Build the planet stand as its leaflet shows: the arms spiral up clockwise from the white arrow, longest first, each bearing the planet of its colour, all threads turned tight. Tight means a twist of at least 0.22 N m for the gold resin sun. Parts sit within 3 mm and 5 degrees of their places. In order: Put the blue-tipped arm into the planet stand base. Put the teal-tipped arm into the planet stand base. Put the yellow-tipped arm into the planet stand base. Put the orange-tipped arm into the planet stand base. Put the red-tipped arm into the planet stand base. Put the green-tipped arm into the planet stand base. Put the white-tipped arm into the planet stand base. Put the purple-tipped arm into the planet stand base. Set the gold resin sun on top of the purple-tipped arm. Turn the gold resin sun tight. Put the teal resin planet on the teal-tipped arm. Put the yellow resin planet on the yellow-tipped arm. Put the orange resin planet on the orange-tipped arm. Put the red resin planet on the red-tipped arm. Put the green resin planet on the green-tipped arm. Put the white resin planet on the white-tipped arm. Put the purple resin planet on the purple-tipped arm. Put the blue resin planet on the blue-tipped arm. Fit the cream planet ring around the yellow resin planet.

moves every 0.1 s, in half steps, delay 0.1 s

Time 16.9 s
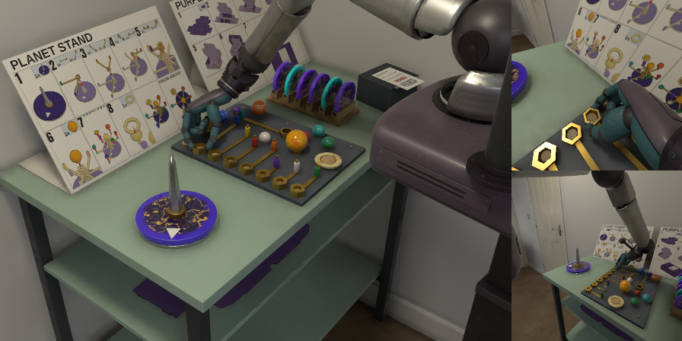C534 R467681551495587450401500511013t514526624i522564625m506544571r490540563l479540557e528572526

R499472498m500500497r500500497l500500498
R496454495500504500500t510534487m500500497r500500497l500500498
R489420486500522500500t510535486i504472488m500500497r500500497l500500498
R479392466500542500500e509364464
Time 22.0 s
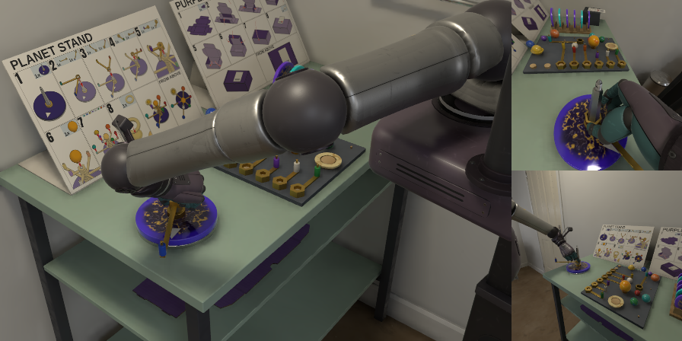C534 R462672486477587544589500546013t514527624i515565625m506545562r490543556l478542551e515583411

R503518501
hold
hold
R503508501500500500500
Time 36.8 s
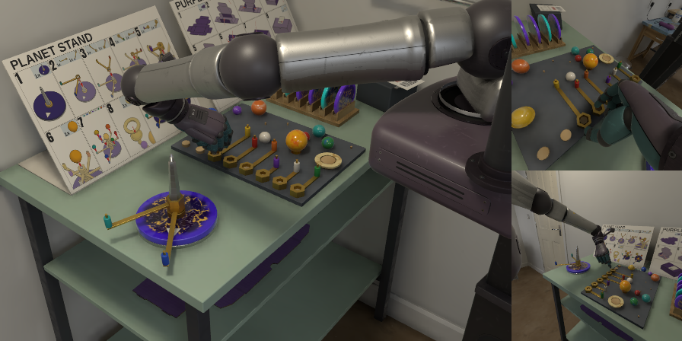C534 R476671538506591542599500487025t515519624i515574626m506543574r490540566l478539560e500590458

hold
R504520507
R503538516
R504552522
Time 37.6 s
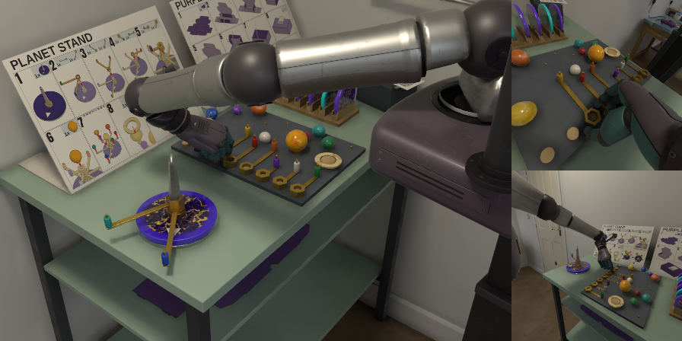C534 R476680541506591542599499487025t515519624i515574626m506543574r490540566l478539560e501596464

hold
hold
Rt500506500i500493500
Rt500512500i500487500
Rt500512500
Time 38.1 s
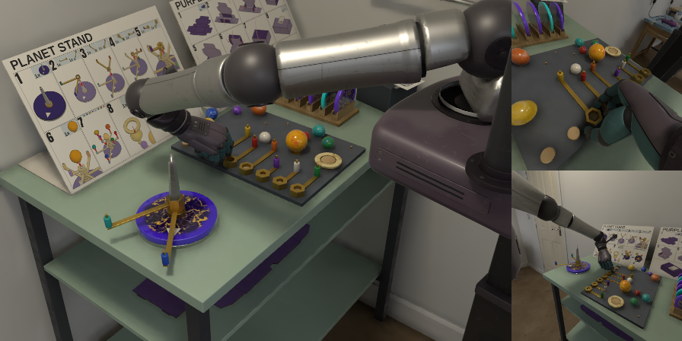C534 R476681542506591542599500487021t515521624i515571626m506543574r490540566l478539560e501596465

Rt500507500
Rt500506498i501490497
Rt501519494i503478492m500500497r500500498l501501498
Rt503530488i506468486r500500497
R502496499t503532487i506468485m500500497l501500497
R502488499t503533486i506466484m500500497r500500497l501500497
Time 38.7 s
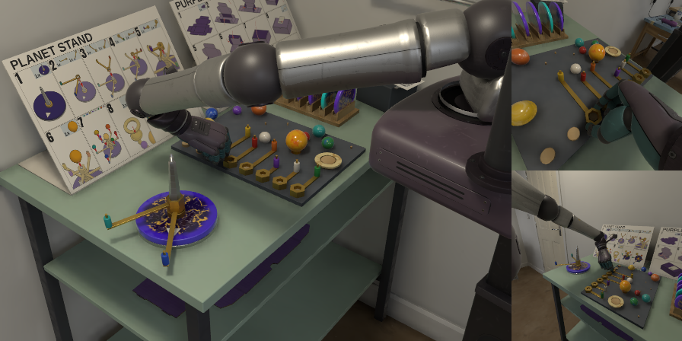C534 R476681542506591542599500487013t515526624i515565626m506544572r490540564l479540558e501596465

R502474499i507466484m500500497r500500497
R501456497501498502500t503533487m500500497l500500498
R497428479501482502500t504533487m500500497r500500497l500500498e495456431
R493402454500460500500
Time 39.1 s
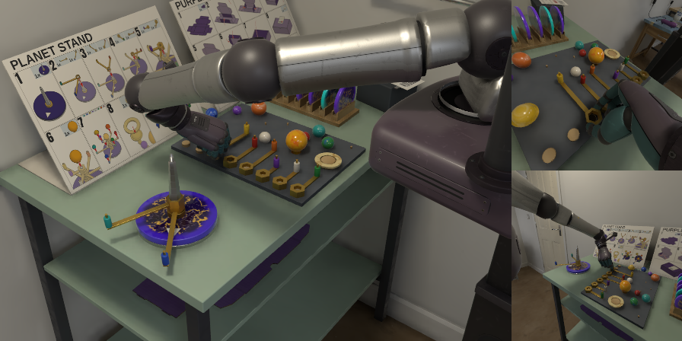C534 R476677541505591542599500487013t515526624i515565626m507544568r490540561l479539555e500594464

R487386428500438500500t504531488i506468485m500500497r500501497l500501498
R487382409502424499500t503530489i506469486m500500497l500501498
R486386402502416499500
R485392401502412499500t503529489i505470487m500501498r500501498l500501498
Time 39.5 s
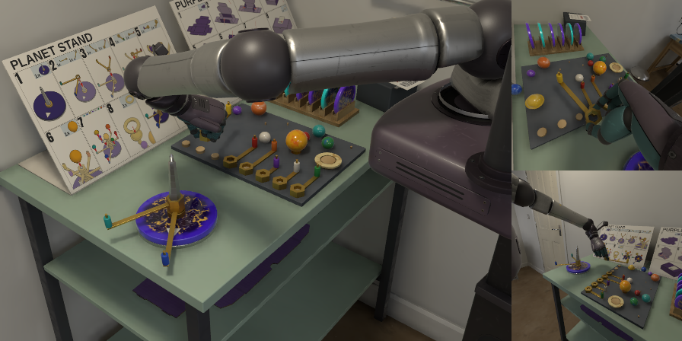C534 R473660531491591541598501520013t515526624i515565626m507544565r490541558l479540552e501582442

R483400401502410499500
R483410401502410499500
R483424401502410499500m500501499r499502499l500501500
R481440402500410500500
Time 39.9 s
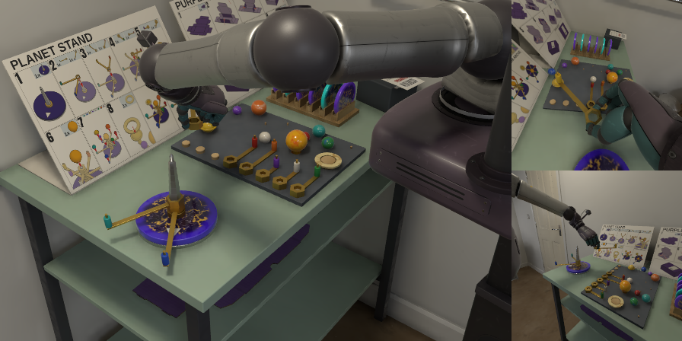C534 R469644515472591532577501564013t515526624i516565626m507545563r490542556l478541551e513566417

R481462402500410500500
R480480405500412500500
R481494411502418499500
R481502420503426501500
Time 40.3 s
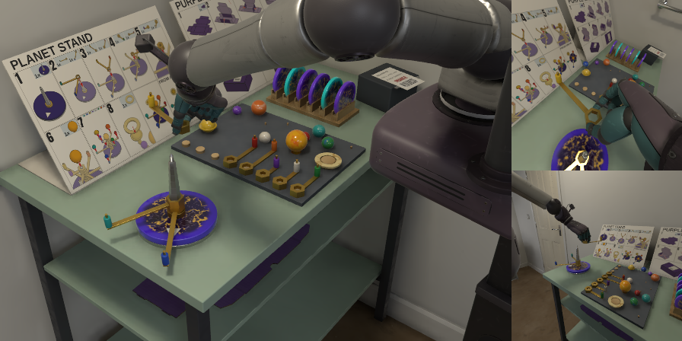C534 R465639499461591515537501593014t515526624i516565626m507545563r490543556l478542551e526551406

R484506435501440502500
R489506450501452502500
R494502470500470500500
R499500485500484500500
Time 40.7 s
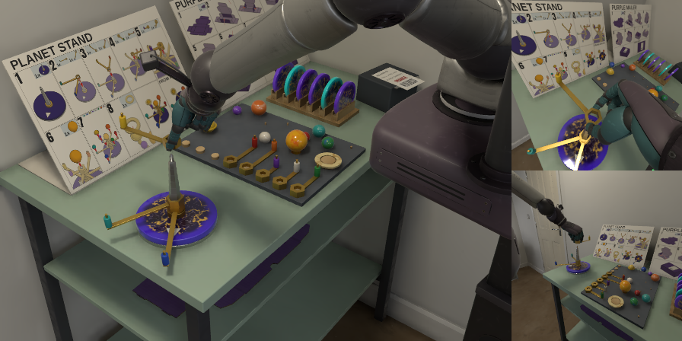C534 R462639488458591502505500600014t515526624i516565626m507545563r490543556l478542551e532541406

hold
hold
hold
Rt504530489
hold
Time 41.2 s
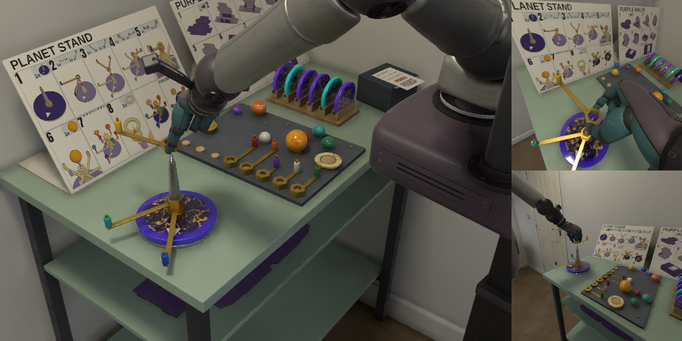C534 R462639487458591500501500600014t515526624i516565626m507545563r490543556l478542551e532539407

hold
hold
R504500503
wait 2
R503498501
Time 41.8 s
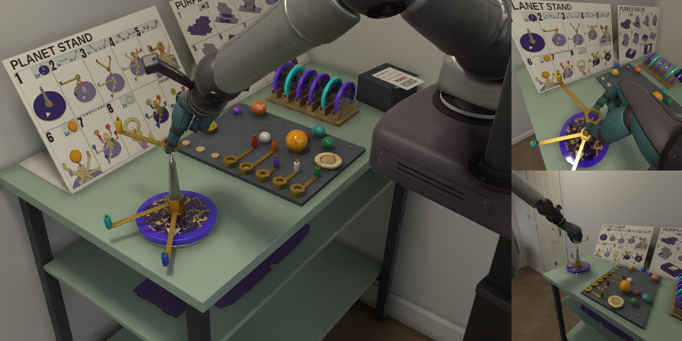C534 R462640487458591500501500600014t515526624i516565626m507545563r490543556l478542551e532539407

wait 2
R502514499500504500500
R500534500500506500500
R500562500
R501582502500504500500
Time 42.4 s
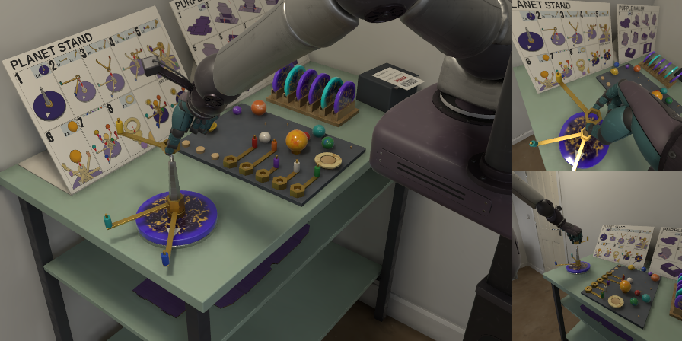C534 R462641487458591501502500600014t515526624i516565626m507545563r490543556l478542551e531541407

R503594501
R503592501t505529489
R503580501
R503564501
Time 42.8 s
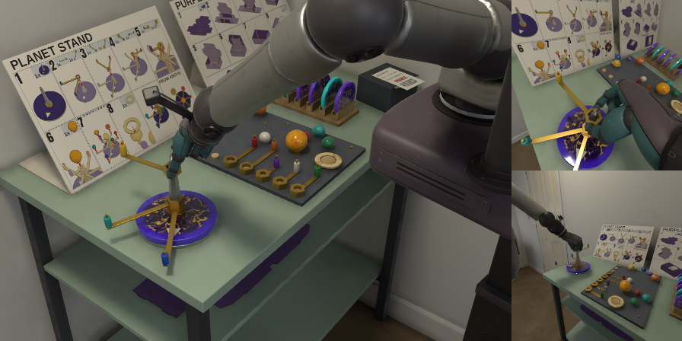C534 R461655487458591502504500600014t516526624i516565626m507545563r490543556l478542551e526552405

R503550501
R504540500
R502534499t503530489
R502528499
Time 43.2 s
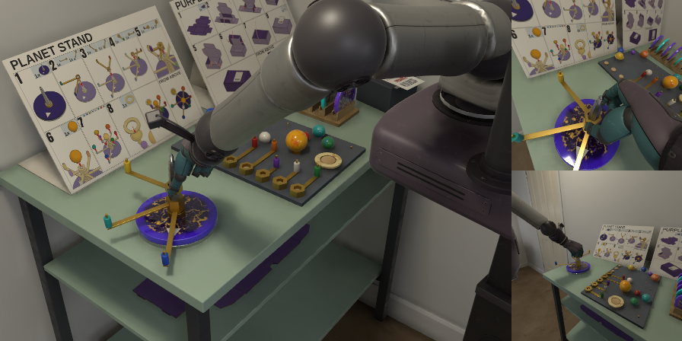C534 R462665487458591502504500600014t517526624i516565626m507545563r490543556l478542551e523560405

R502518499
hold
hold
hold
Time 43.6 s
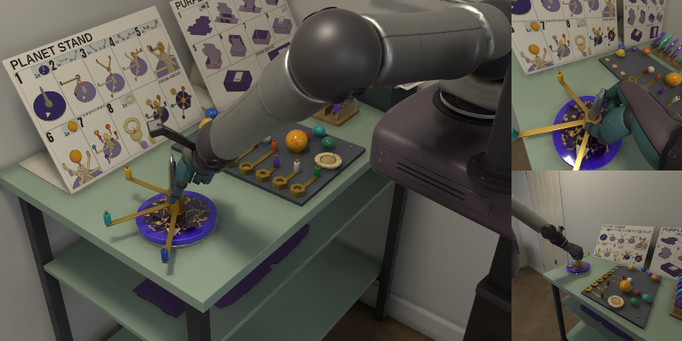C534 R462668487458591502504500600014t517526624i516565626m507545563r490543556l478542551e522563405

Rt502523493i503476491
R503500501t501508498i501492498
R503498501499500503500t500499500i500501500
Rt500497500i500503500
Rt500495500i500504500
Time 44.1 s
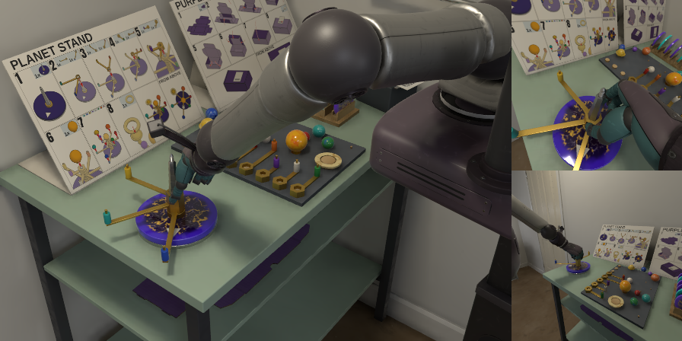C534 R462668487457590502504500600016t516525624i516567626m507545563r490543556l478542551e522563405

R504496500t500492500i500509499m500499505r500498504l501498503
R512480501t499495500m500498507l500499503
R523458502499502498500i499504500m500498507r500498507l500499504
R542434508501512497500t499500500m500500506r500500504l500499502
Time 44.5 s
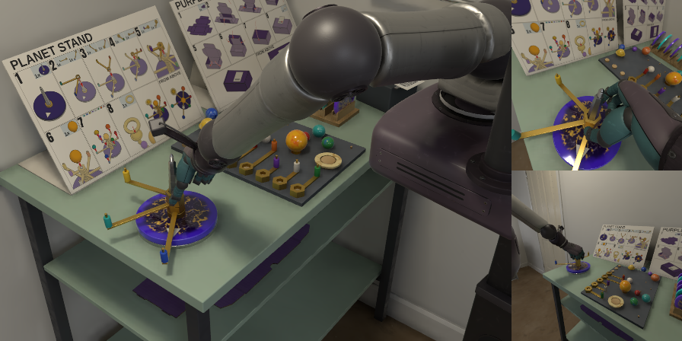C534 R462667487457590502504500600026t516518624i516575625m507544568r490541559l478541554e522562405

R558422519499528498500t499501500m500500505r500500502l501498504
R565440533500550500500r500500502
R564470549500568500500l501499503
R559502558500582500500r500500502
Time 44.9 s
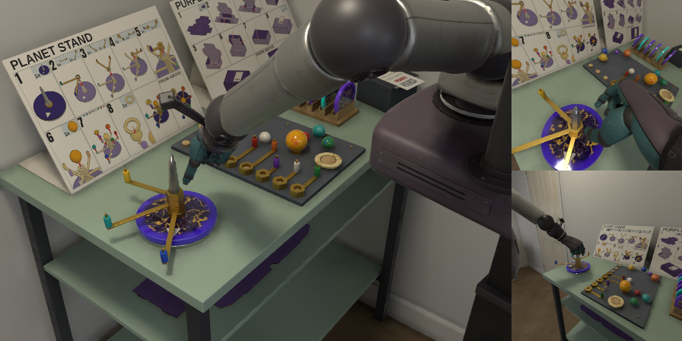C534 R471656491458591508521501598025t515519624i515575626m507543574r490541563l478539558e527555403

R553518563500588500500r500500502l500500502
R550528567500590500500
R547534568502590499500
R547536568500590500500r500499501
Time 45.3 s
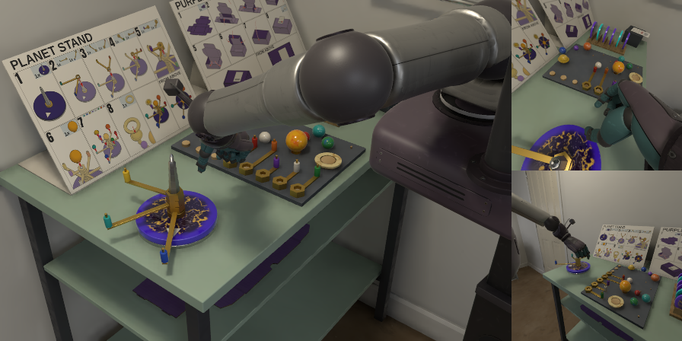C534 R479659501467591526563501578025t515519624i515575626m507543574r490541565l478539560e525567401

R544538568500590500500l501500500
R544538568500590500500
R542538568499590498500
R541536567499584498500
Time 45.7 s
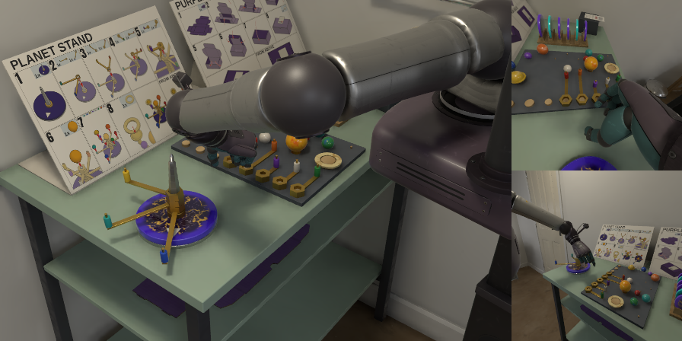C534 R486665512483590539592501538025t515519624i515575626m507543574r490540566l479539560e515578412

R539532561499576498500
R533526550500564500500
R526520539500550500500
R517512525500532500500
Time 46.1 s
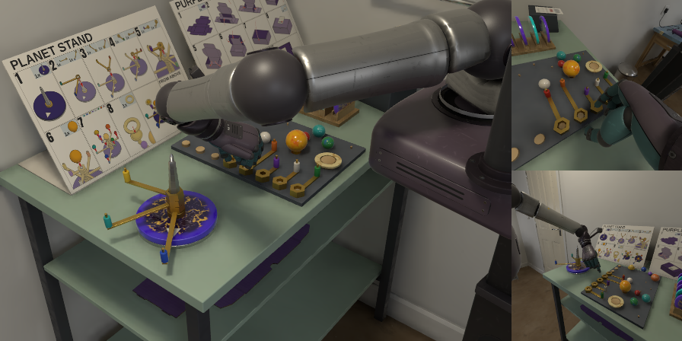C534 R493670522501590543600500498025t515519624i515575626m507543574r490540566l479539560e505584429

hold
hold
hold
hold
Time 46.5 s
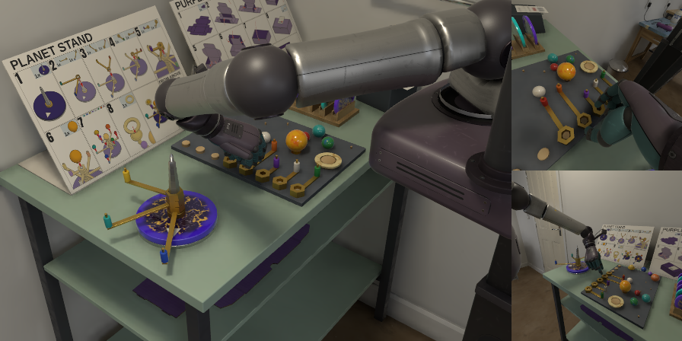C534 R494672524506590542599500488025t515519624i515575626m507543574r490540566l479539560e503585436

R504518507
R503538516
R505552524e496540529
R505550524e495540531
R504534518e500530518
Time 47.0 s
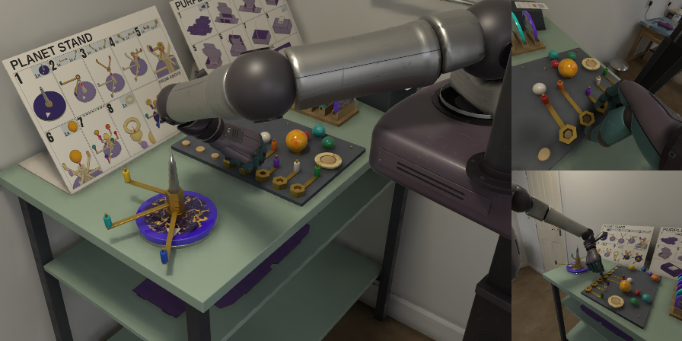C534 R494676526506591542599500488025t515519624i515575626m507543574r490540566l479539560e503589439

hold
R502506504499500503500
R503502501
hold
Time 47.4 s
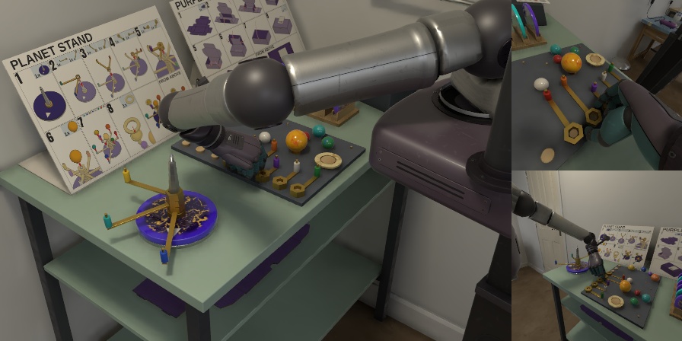C534 R494681528505591542599500488025t515519624i515575626m507543574r490540566l479539560e502592441

hold
Ri500500499
hold
hold
R502498499
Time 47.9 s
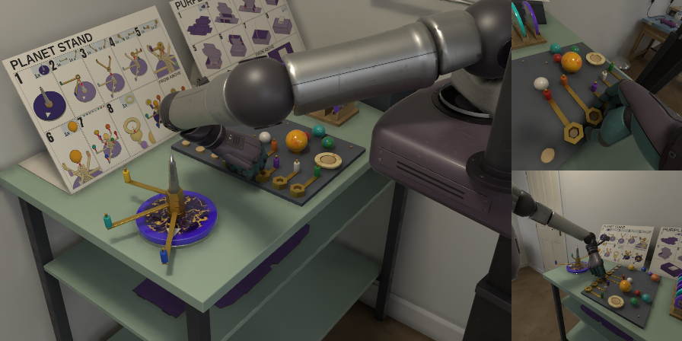C534 R494681528505591542599500488025t515519624i515574625m507543574r490540566l479539560e502592441

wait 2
Rt500511500i500490500
hold
Rt500511500i500490500
Rt501505499i501496499r500500499
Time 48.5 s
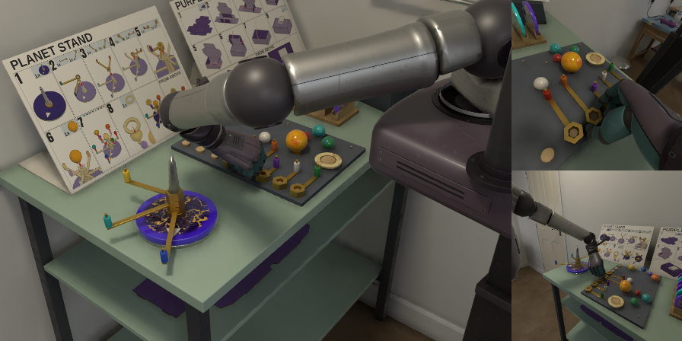C534 R494681528505591542599500488015t515526624i515568625m507543574r490540566l479539560e502592441

Rt502517494i503483494m500500498r500500497l500500498
Rt503530488i505471488m500500497l501500497
R504496498t503532487i505469487m500500497r500500497
R504492498t503533487i505468487m500500497r500500497l501501497
R504482498m500500497r500500497
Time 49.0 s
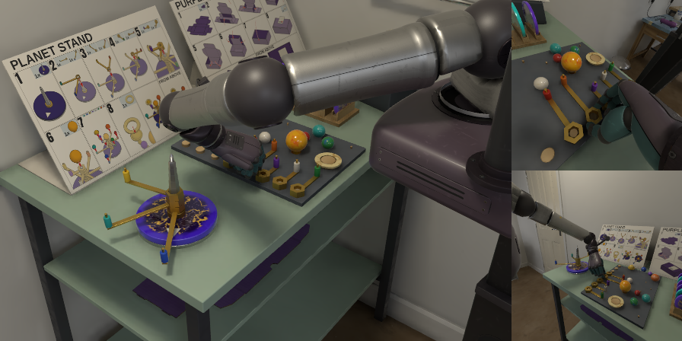C534 R494681528505591542599500488012t515528624i515566625m507544571r490540563l479539557e502592441

R503468501i505468486m500500497r500500497l500500498
R496444491500496500500t504533486m500500497r500500497l500500498
R483414475500490500500
R465388450500480500500t505533486m500500497r500501497l500501498
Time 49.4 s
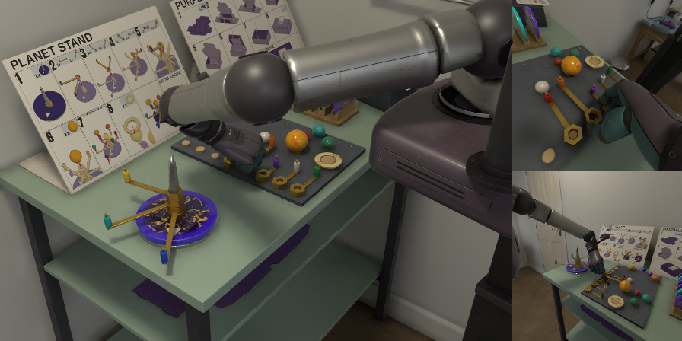C534 R494677528505591542599500488012t514528624i517566625m507544568r490540560l479539554e502589440

R451372431502470499500e529426413
R438368414502464499500m500500497l500501498e539426403
R434370405500460500500e547430404
R427378400500456500500t506532487m500501498r500501499l500501499
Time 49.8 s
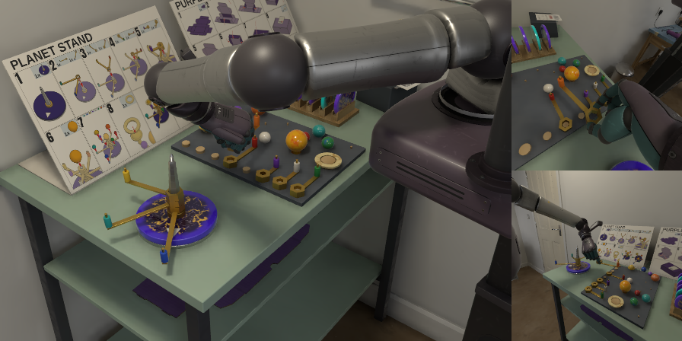C534 R487658519499591542600500502012t514528624i517566625m507544565r490541557l478540552e506577428

R421394392500452500500
R419420388500450500500
R420454390502452499500r500502499
R428484402502456499500
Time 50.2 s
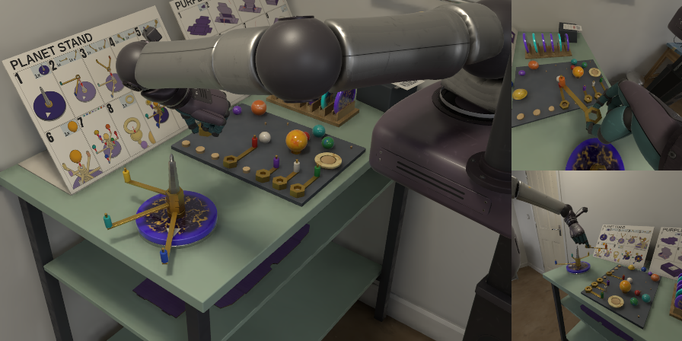C534 R474641502488591540596501527012t516528624i517566625m507545563r490541556l478541551e514567414

R440500418500464500500
R459506442500474500500
R478504468
hold
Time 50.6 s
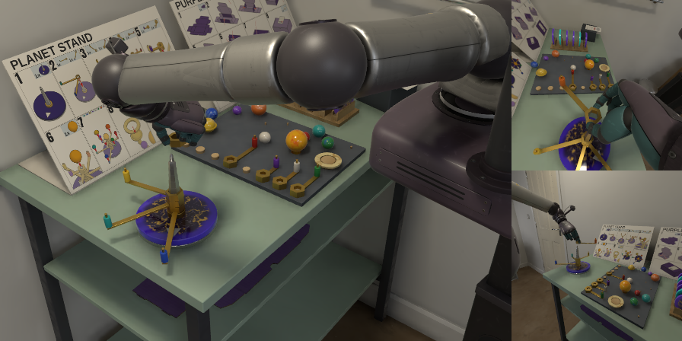C534 R463639488481591537589500547012t516528624i517566625m507545563r490543556l478541551e520566407

hold
R502498499
hold
hold
R501520497500504500500
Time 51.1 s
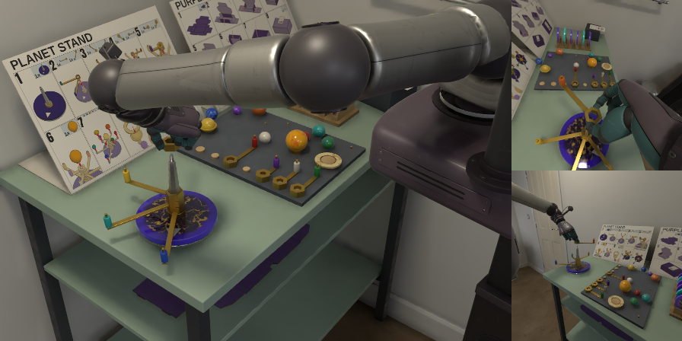C534 R461640486479591537587500549012t516528624i517566625m507545563r490543556l478541551e520567407

R501544497500506500500
R501578497500506500500
R501596497e486562509
R502594499e488564508
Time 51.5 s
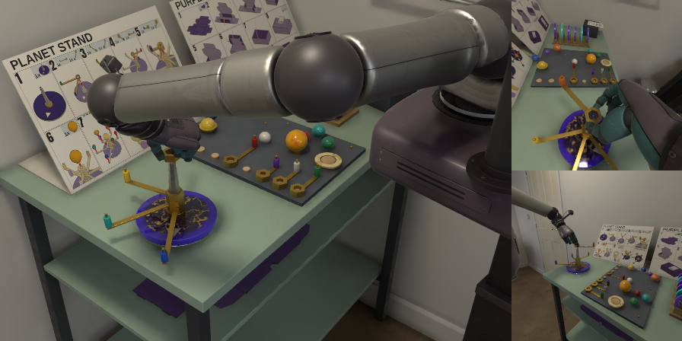C534 R461647486481591537588500547012t516528624i517566625m507545563r490543556l478541551e519570408

R502582499
R504562500
R504548500
R503536501
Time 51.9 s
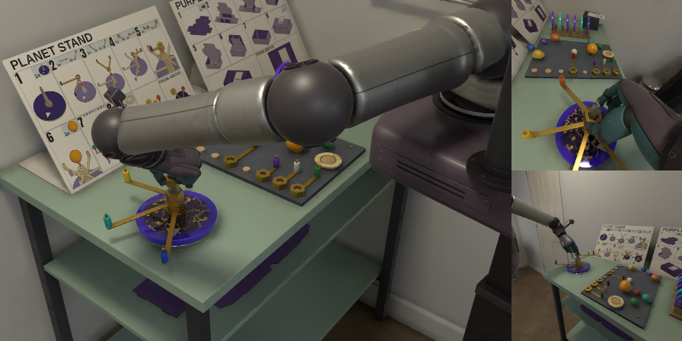C534 R461660486481591538589500546012t516528624i517566625m507545563r490543556l478541551e517579409

R502528499
R502518499
hold
hold
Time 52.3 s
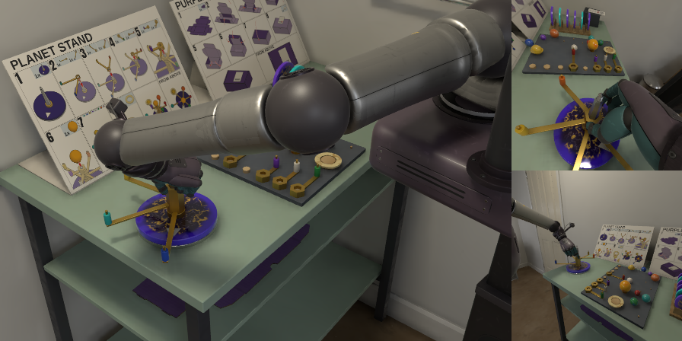C534 R461665486481591538589500546012t516528624i517566625m507545563r490543556l478541551e516582410

hold
R502500499t502517495i501483495
R502498499t499500500i500499500
R502498499501502502500t500498500i500502500
Rt500496500i501504500
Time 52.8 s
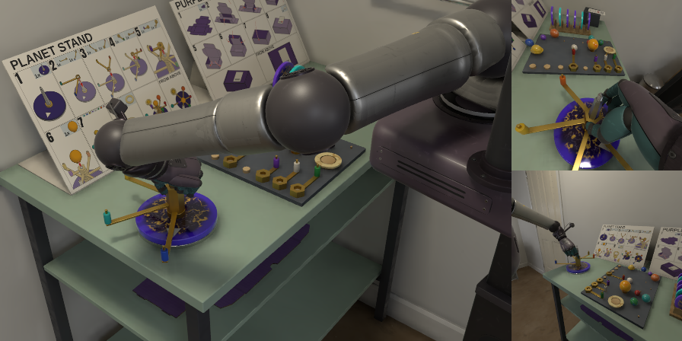C534 R461665486481591538589500546014t516527624i516568625m507545563r490543556l478541551e516582410

Rt500491500i500507500m500499503r500499502l500499501
R504494498i499508500m500499506r500497503l500499504
R507478492t500495500i499504500m500500507r500499505l500499503
R513456485498498501500i499500500m499500506r500499503l501499506
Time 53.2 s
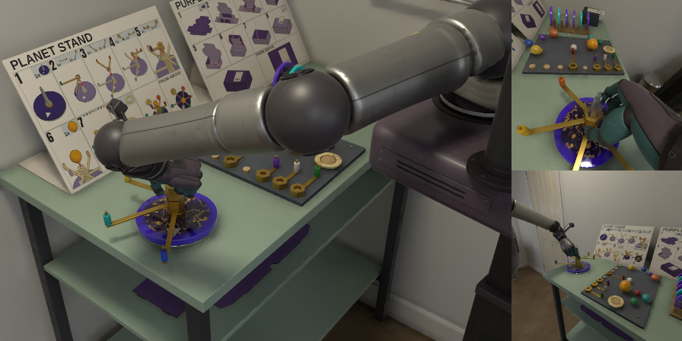C534 R461664486480590538589500546026t516519624i516576625m507544567r490541558l478540553e516582410

R515424481497490499500t499501500m499500506r499501505l501499504
R514400489499478498500r500499505l501499504
R505400515500456500500r500499505
R492416548500436500500e535434472
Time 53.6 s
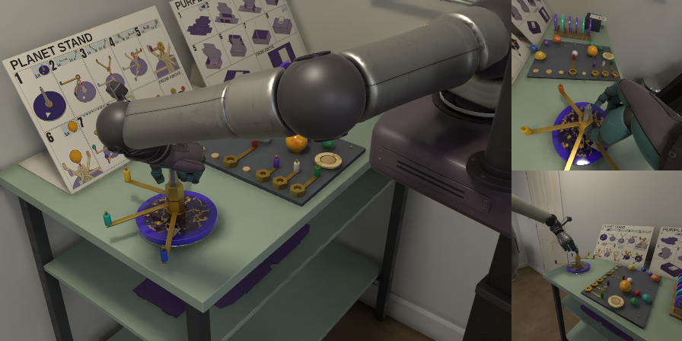C534 R463653483478591536586500552025t515519624i515575625m506543574r490541564l479539559e520575406

R482438578500422500500
R478454591502416499500
R478466597503412501500
R485478596503412501500
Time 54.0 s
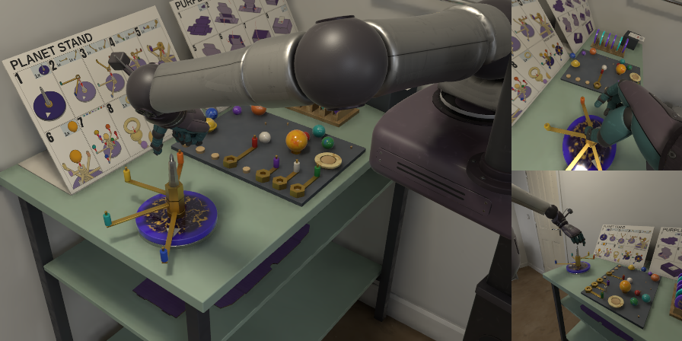C534 R459643494466591523558501582025t515519624i515575625m506543574r490540566l479539559e524564403

R495492594501412502500
R506504590501412502500
R519516584501414502500
R527522578503416501500e477368736
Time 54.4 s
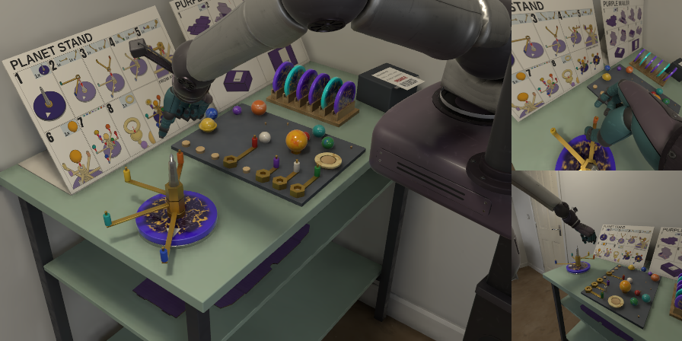C534 R458643508459591505514501599025t515519624i515575625m506543574r490540566l479539559e520546417

R535528572504416503500e489400752
R539534566502414504500e502438750
R546544562498412505500e512472748
R553552559495410504500e522502736
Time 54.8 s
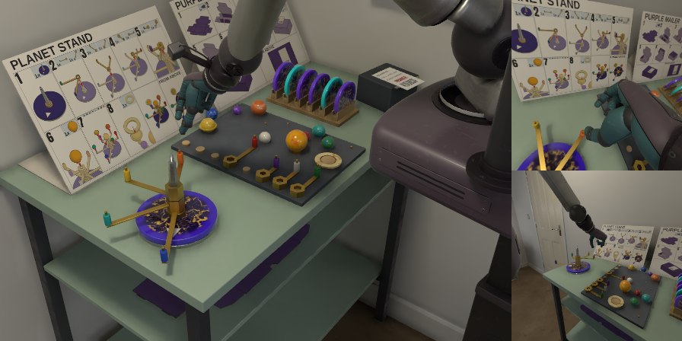C534 R463648520462592488469499595025t515519624i515575625m506544574r490540566l479539559e516529454

R560558560495410503500
R565562560496410502500
R567564561496412502500e527568669
R569566560496412502500
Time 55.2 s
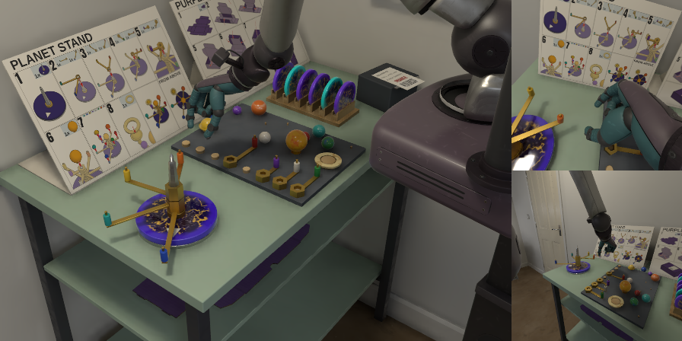C534 R472657528471591471428499569025t515519624i515575625m506544574r490540566l479539559e519531488

R567566556496418502500
R564562553497424499500
R555552544497436499500
R544540536499448498500
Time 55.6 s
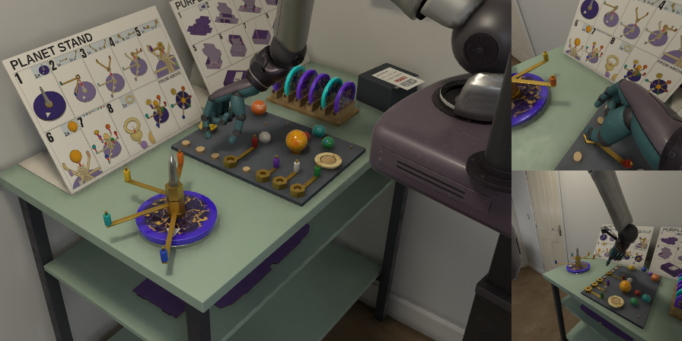C534 R481667537486591460405499531025t515519624i515575625m506544574r490540566l479539559e522543508

R531526523500466500500
hold
R509506505500492500500
hold
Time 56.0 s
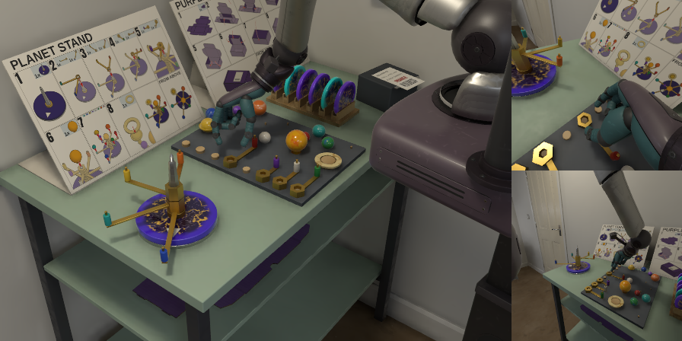C534 R486671540494591458401500513025t515519624i515575625m506544574r490540566l479539559e523552515

R503500501
hold
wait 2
R500518491
R498536481
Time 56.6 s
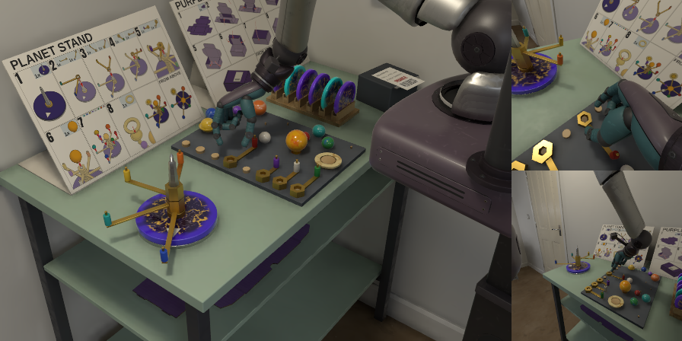C534 R487672540495591458401500512025t515519624i515575625m506544574r490540566l479539559e523552515

R497550475
R497550475
R498536483
hold
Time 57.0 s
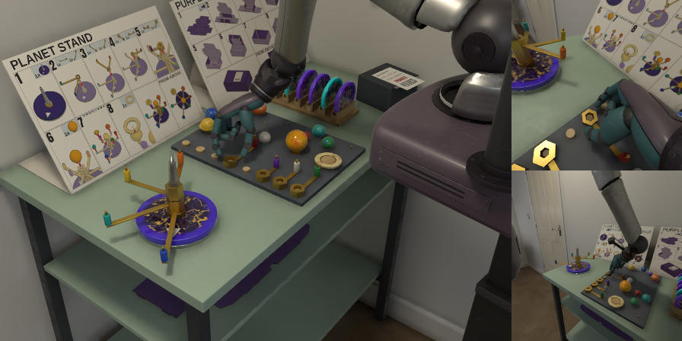C534 R486678538495591458401500512025t515519624i515575625m506544574r490540566l479539559e522557515

R503506496
hold
hold
Rt500511500i500488500
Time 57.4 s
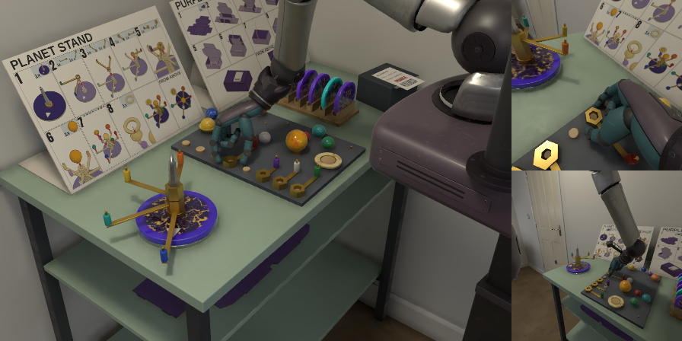C534 R486681536495591458401500512025t515519624i515575625m506544574r490540566l479539559e521559516

hold
Rt500511500i500488500
Rt501505499i501493498r500500499
Rt502518494i503481493m500500498r500500497l500501498
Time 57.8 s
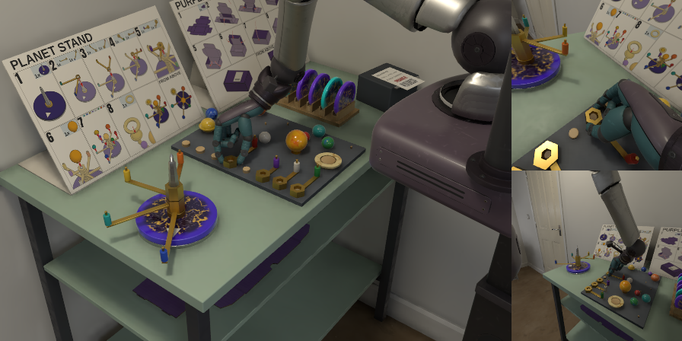C534 R486681536495591458401500512014t515526625i515567627m506544574r490540566l479539559e521558516

Rt503530487i505470486m500500497l501500497
R502498499t504533486i505469486r500500497l501500497
R502494499t504535486i505467485m500500497r500500497l501500498
R502482499m500500497r500500497l500500498
